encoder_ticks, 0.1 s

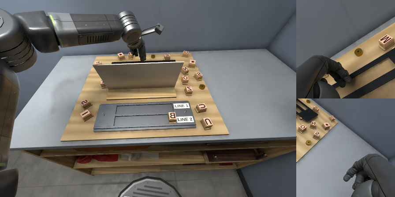R joints 82 73 -23 108 92 -107 21, 407 -384 1090, -6 6 -100, 98 21 -5, 25, tips 15 19 125, 15 74 125, 6 43 74, -10 40 66, -22 39 60. L joints 119 23 -115 76 80 -56 71, 673 103 923, 2 -12 -99, -99 -15 0, 28, tips 15 -25 124, 23 -68 125, 6 -68 125, -10 -40 66, -22 -39 60. Torso joints 193. Base. Head 7 42. Camera 149 8 1271, 63 9 -78, 12 -99 -2
2986,2875,1787,3274,3094,826,2288,25,15,19,125,15,74,125,6,43,74,-10,40,66,-22,39,60,3398,2307,745,2914,2956,1408,2858,28,15,-25,124,23,-68,125,6,-68,125,-10,-40,66,-22,-39,60,193,0,0,2048,2126,2530

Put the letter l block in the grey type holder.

2983,2876,1786,3275,3093,828,2288,25,15,19,125,15,74,125,6,43,74,-10,41,65,-21,39,59,3379,2306,729,2921,2933,1431,2882,28,15,-25,125,23,-68,125,6,-69,125,-10,-40,67,-21,-38,60,194,0,0,2048,2126,2529
